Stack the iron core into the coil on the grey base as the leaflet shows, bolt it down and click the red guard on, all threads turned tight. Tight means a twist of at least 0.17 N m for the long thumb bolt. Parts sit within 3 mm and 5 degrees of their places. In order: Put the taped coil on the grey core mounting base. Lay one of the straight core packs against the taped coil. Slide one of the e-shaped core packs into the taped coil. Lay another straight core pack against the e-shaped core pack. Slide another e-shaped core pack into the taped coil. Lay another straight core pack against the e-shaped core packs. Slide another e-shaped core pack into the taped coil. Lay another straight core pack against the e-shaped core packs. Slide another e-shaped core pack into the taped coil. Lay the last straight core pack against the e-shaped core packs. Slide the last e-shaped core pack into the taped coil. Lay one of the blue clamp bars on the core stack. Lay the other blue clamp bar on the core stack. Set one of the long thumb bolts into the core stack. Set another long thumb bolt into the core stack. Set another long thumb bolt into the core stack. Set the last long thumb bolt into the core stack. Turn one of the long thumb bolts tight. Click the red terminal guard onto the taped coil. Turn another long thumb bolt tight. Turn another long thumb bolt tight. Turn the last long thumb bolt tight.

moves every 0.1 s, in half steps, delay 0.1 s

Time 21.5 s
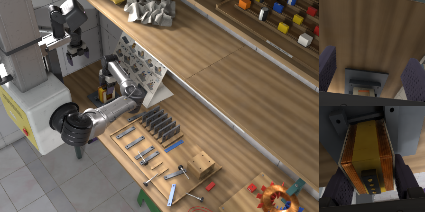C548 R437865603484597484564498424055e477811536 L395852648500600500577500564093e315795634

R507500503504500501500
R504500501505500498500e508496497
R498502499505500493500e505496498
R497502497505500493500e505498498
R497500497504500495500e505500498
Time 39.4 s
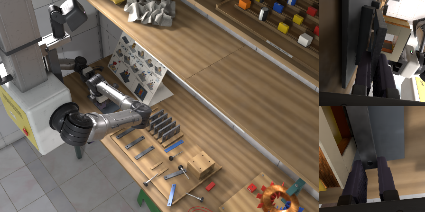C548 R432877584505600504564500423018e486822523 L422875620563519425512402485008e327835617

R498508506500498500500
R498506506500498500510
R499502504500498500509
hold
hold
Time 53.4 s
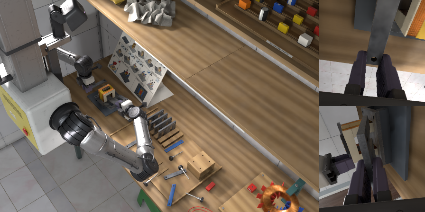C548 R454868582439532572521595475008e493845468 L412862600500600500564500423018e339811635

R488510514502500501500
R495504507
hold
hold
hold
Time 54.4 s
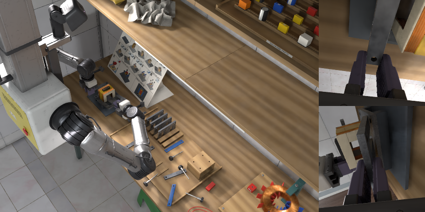C548 R452871585439532572520595476008e490847471 L416869600500600500564500423018e342814634

R500498500 L513530501501500498500
L509518499
L505512498
L503506497500502500500
L503504497500502500510
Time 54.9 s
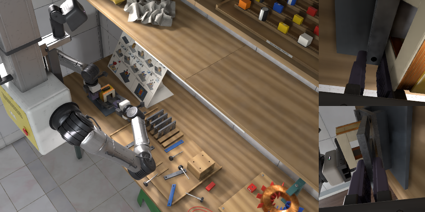C548 R452871585439532572520595476008e490847471 L420877600500600500564500423018e345819632

L503502499500502500509
hold
hold
L501502498498500499500
hold
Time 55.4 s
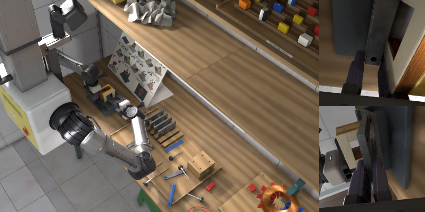C548 R452871585439532572520595476008e490847471 L420877600500600500563500423027e346819632

L500496500
L499476502
L499454502
L501436498499500504500e509470516
L503424493494500510540
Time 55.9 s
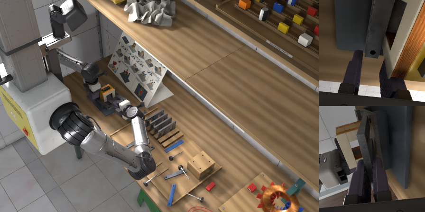C548 R452871585439532572520595476008e490847471 L420872600500600500564499423027e345817633

L513418488487500516540
L525424482480500522540
L531446482479498526540
L533468483480498524540
L527486487484500519540e551494497
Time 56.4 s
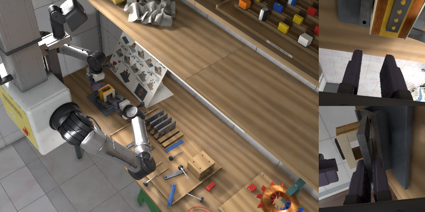C548 R452871585439532572520595476008e490847471 L424853596484598486564500423033e357811635

L518492492490500513540e537488500
L510496497495500507540e519490501
L503500499497500503534e506496500
Le500500500
L500500500
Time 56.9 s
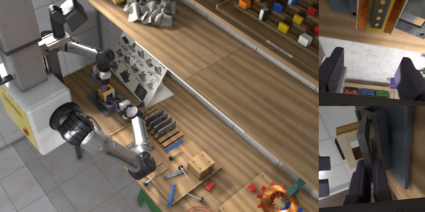C548 R452871585439532572520595476008e491847471 L428851594474594478564500423078e365809635

hold
hold
R499498504502502501500
R496498509
R494498510
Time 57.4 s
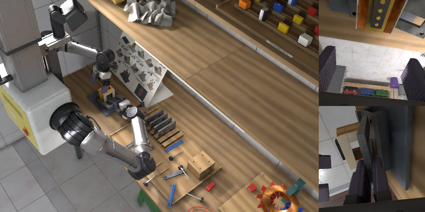C548 R452871585439531573520595476008e490847471 L428851594474594477564499423094e365809635

R494498509
R498498506
hold
hold
R492498510
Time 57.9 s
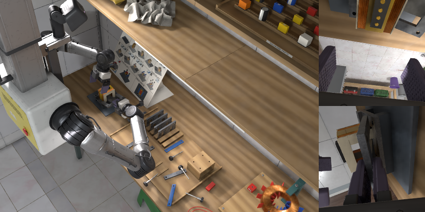C548 R451871587439531573520595476008e490847473 L428851594474594477564499423094e365809635

R485500520
R481500525
R483500521
R487500516
R491502511500500500540
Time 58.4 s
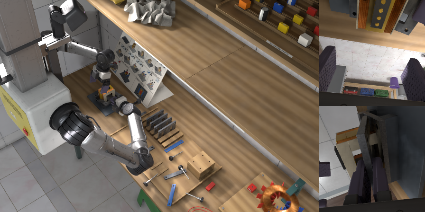C548 R447871592439531573520595476008e488848477 L428851594474594477564500423094e365809635

R495500507500500500540
R499500502500502500540
R500500500500502500540
R500500500500500500537
hold
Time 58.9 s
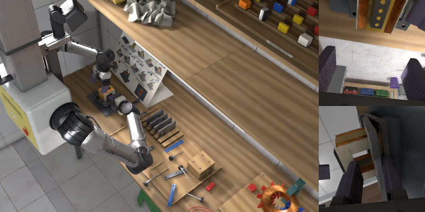C548 R446872593440531573520595476035e487848479 L428851594474594477564499423094e365809635

hold
hold
hold
hold
R501500496
R510500487
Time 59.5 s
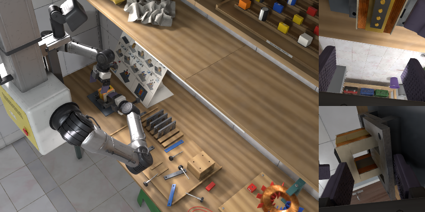C548 R446872593440531573520595476058e487848479 L428851594474594477564499423094e365809635

R516498476
R511490483
R501482498
R488484514
R483494521e500496522
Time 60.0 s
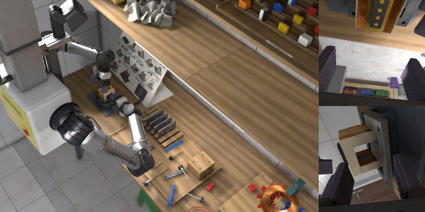C548 R448869589440531573520595476058e489847476 L428851594474594477564499423094e365809635

R484500519e497498523
R487500516e494500519
R488500513e494500515
R492500510
R495500507
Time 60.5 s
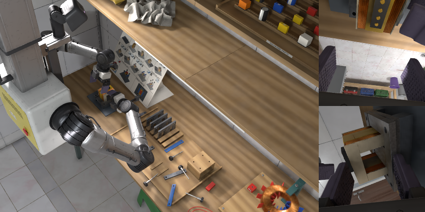C548 R444869594440531573520595476058e488847481 L428851594474594477564499423094e365809635

hold
hold
hold
R514498482
R528494464497500497500 L504500500501500498460
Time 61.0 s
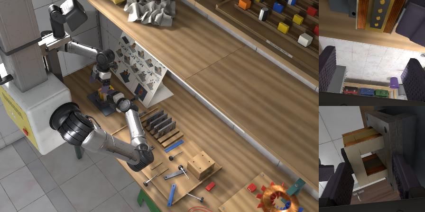C548 R444868595439531573520595476058e488847481 L428851594474594477564499423094e365809635

R534498442489500491500 L522504489503500497460
R535502430481500484478 L544508481507500494460
R536504422476500480500 L565512472507500492500
R535506417472500478500 L581514466509500489460
R532508414472498478500 L588514462510500487460
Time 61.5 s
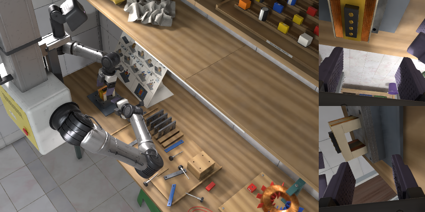C548 R453869577445550567532587462050e498839469 L439853590478596482564500423071e373811633

R531508413472498478500 L591514461510500487462
R531508413470500477500 L591516461512500487500
R531508411470500477500 L591516461512500487500
R531508411472498478500e523458453 L591518461510500487500
R531510411472498478500e522458455 L591518461510500487500
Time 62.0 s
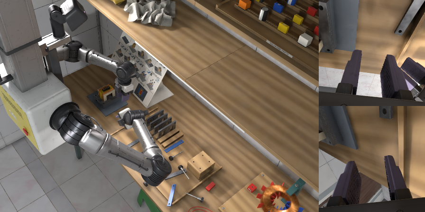C548 R462871553459576551548565442036e506829454 L464857579490599491564500423028e395813622

R531508411471500475500 L586516463510502487500
R532508409470500477500 L577514469509502489500
R532508409472498478500 L559510476508500490500
R531508411472498478500 L542508482505500493500
R531508411470500477500 L521504491
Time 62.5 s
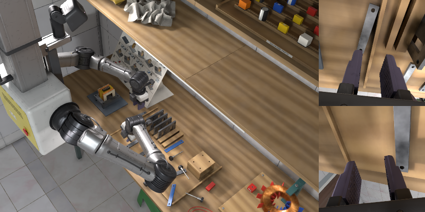C548 R471873529477593529560537429036e510819441 L484861571499600499564500423028e411813609

R532508414470500477500 L505502498501500498500
R531506418472498478500 L499500502
R527506422473498481500
R520506439480500485500
R515504458487500490500
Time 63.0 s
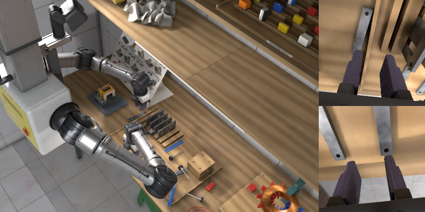C548 R479874506497600505564506423036e511812431 L486861570500600500564500423028e413813607

R508502480491500494500
R502500494
R500500500
hold
L503500497
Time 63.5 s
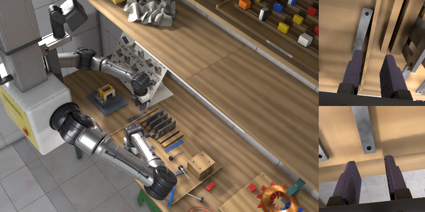C548 R481875502500600500564500423036e510810429 L486861570500600500564500423028e413813607

L521500491
L542500480e534486468
L559500472
R502502501 L565500468
R503514503 L562502469
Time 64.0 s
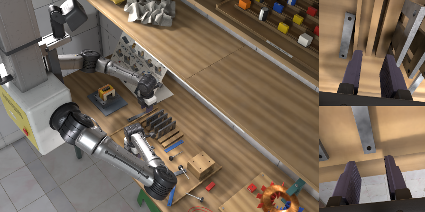C548 R481875503500600500564500423036e510810429 L496861566500600500564500423028e420811601

R504528506e501506509 L554508474
R502532505 L531522487
R501530503 L510534496
R497526501 L497534501
R497520501 L498522499
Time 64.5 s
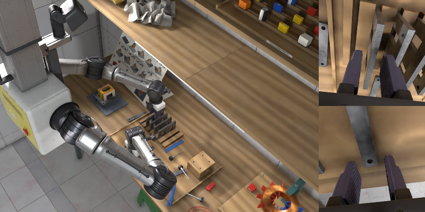C548 R481882503500600500564500423036e510812430 L505867561500600500564500423028e428811588

L502510501
R503502499500502500500
hold
L498500499500500500472
hold
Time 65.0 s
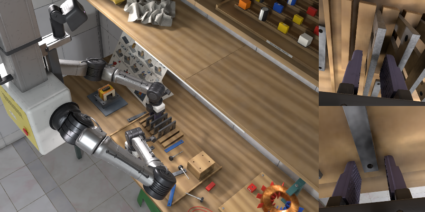C548 R481884503500600500563500423036e509814431 L505869561500600500564500423028e428812587

L500500500
hold
hold
hold
hold
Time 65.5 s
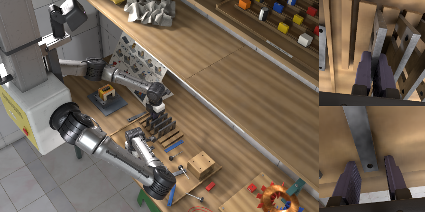C548 R481884503500600500563500423036e509814431 L505869561500600500564500423008e428812587

hold
R500500500500500500464
hold
hold
hold
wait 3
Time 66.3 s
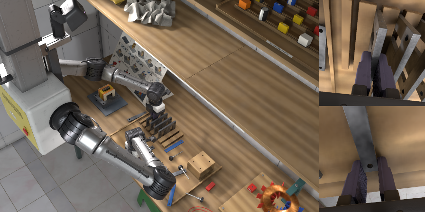C548 R481884503500600500563500423019e509814431 L505869561500600500564500423008e428812587

hold
L500496500
L500476500
L497456503499500497500
L480452518490500492500
R499498504 L459458537482500486500e441508588
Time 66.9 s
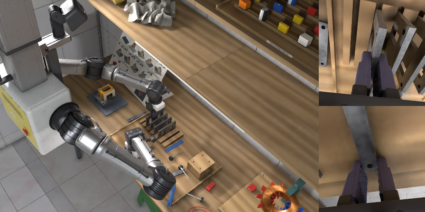C548 R481884503500600500564500423018e509814431 L504864561501600500564499423008e427811589

R490480513 L438466553475500481500e415518604
R483462527 L427472559474500479500e396526603
R468460552 L423476562474498479500e387528593
R450464575 L423478562474500479500e384526579
R441470588 L423480564473500481500e381522566
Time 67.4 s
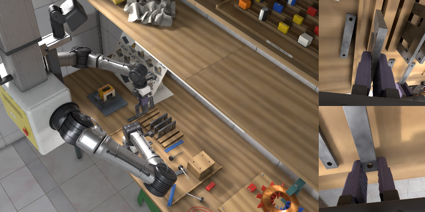C548 R477878509500600500563500423018e511816437 L488855574518596479561472426008e404816614

R439476594 L422480566473500481500
R439482592 L425482564474500479500
R439482592503498499500e480534619 L423482562476500480500
R437482591e476526620 L423484564476500480500
R439484592e468522617 L423484564476500480500
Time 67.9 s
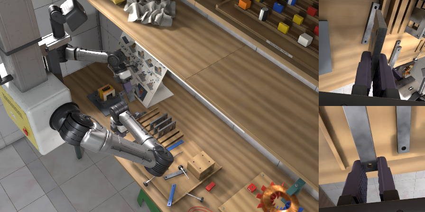C548 R461871534500600500564500423018e508827467 L467851591536583458553445436008e371821628

R439486592e459518613 L423486564476500480500
R439486592e454512609 L423488564476500480500
R439486592e449506605 L423494564475500481500
R437486591e445502599 L423498564473500481500
R441486588e443496594 L423506562474500479500
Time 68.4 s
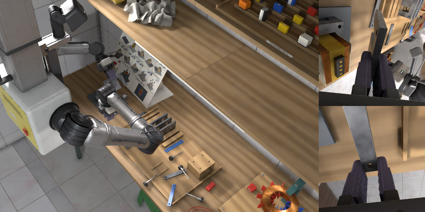C548 R444867559500600500564500423018e497832498 L445847608550563441540423451008e341821630

R446488582e445492583 L423518557473500476500
R457490565 L430532550473500476500
R471494545 L438544542472500478500
R487496521 L452556528472500478500
R498498506 L464564514472500478500
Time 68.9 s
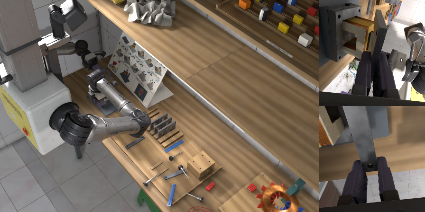C548 R430865578500600500564500423018e484830517 L425854623560535428522406473008e324824624

L479562498474500479500
L491552490479500483500
L501540487486502488500
L509528484491502494500
L514520482496500499500
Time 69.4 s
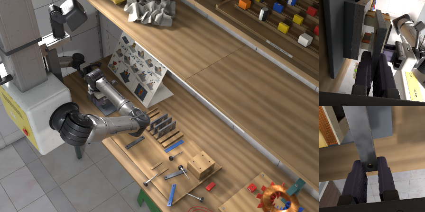C548 R430865579500600500564500423018e483830518 L419869623564509424505400493008e327836616

L515516484
L508508490
L503502497499500497500
hold
hold
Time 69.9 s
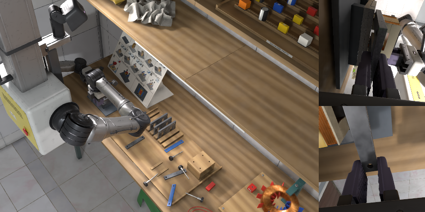C548 R430865579500600500564500423018e483830518 L422873620564507424504400494008e329839614

R507518514
R513536527
R512540529
R508534523
R503524514
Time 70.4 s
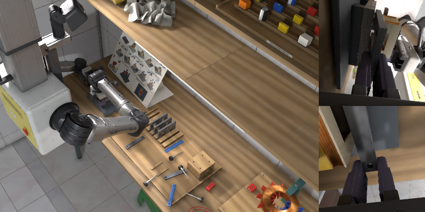C548 R432871583500600500564500423018e482831519 L422873620564507424504400494008e329839614

R499516508500498500500
R498508506
R498504506500500500510
R499502504500500500509
R499500504500498500500
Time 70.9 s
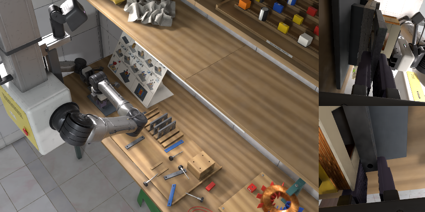C548 R432875585500600500564500423018e480832519 L422873620564507424504400494008e329839614

hold
R499498502
R501478498
R501456498
R497440503496500505500
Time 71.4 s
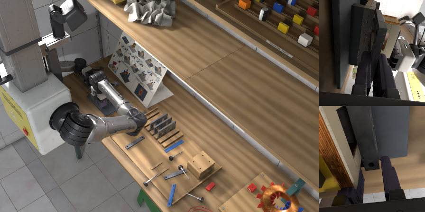C548 R432873585500600500565500424027e480831520 L422873620564507424504400494008e329839614

R492432510492500510540e506470524
R489432522486500518540e506450539
R489440532480500522540e497448544
R491456539480502524540e487456542
R491474537480502522540e485462537
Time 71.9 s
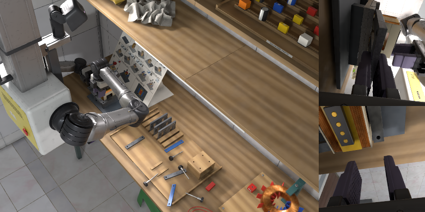C548 R430856589488599490565500424040e481821527 L422873620564507424504400494008e329839614

R494486530484500517540e484474528
R496492520490500513536
R498498510
R499500504499500502500
L500498500
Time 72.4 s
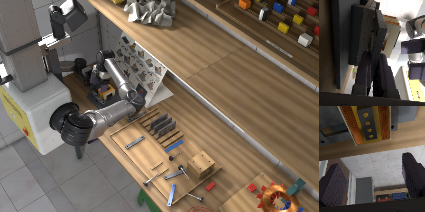C548 R428852596474594478564500423085e477816534 L422873620564507424504400494008e329839614

hold
hold
L504498500
L507498499
L508496497
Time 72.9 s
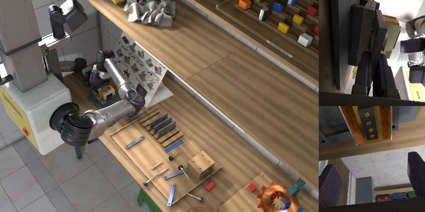C548 R428852596474594478564500424094e477816534 L423873620564507424504400494008e329839614

L506496496
L504498495
L505500493
hold
hold
